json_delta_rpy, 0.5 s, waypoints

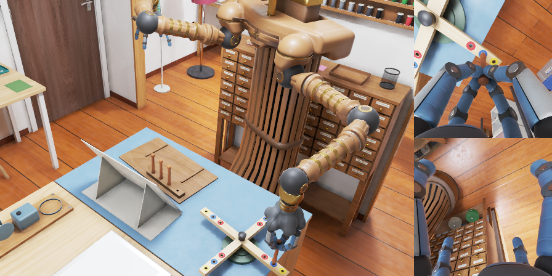R 321 -688 323, 1 0 -100, -78 -63 -1, 195, tips 0 -110 179, 109 0 179, 0 109 179, -109 0 179. L 545 782 171, 0 0 -100, -100 -8 0, 6, tips 0 14 177, 13 0 177, 1 -12 177, -13 0 177. Base. Camera 1245 1352 1204, -45 -68 -58, -85 52 5

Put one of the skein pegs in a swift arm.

{"right": {"position": {"x": -0.1, "y": -0.2, "z": -0.1}, "rotation": {"roll": 0.1, "pitch": -0.1, "yaw": 0.0}}, "left": {"position": {"x": 0.2, "y": 0.4, "z": -6.6}, "grip": 0.00, "thumb": {"thumb_x": 0.0, "thumb_y": -11.9, "thumb_z": -7.1}, "index": {"index_x": -19.0, "index_y": -1.9, "index_z": -12.0}, "middle": {"middle_x": -0.1, "middle_y": 19.0, "middle_z": -12.4}, "ring": {"ring_x": 19.0, "ring_y": 0.8, "ring_z": -12.0}}}
